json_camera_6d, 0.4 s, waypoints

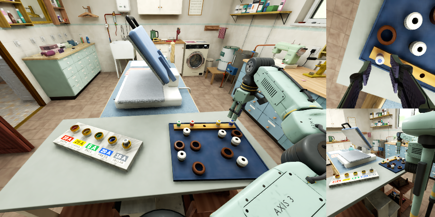R 376 32 612, -1 80 60, -89 27 -37, 36. Base. Camera 503, 0 -80 -60
{"arm": {"position": [0.376, 0.032, 0.612], "rotation": [0.458, 0.534, -0.711, -0.889, 0.270, -0.370], "gripper": 0.036}, "base": [0.000, 0.000, 0.000]}

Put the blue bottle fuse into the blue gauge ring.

{"arm": {"position": [0.375, 0.061, 0.637], "rotation": [0.459, 0.536, -0.709, -0.889, 0.279, -0.364], "gripper": 0.036}, "base": [0.000, 0.000, 0.000]}
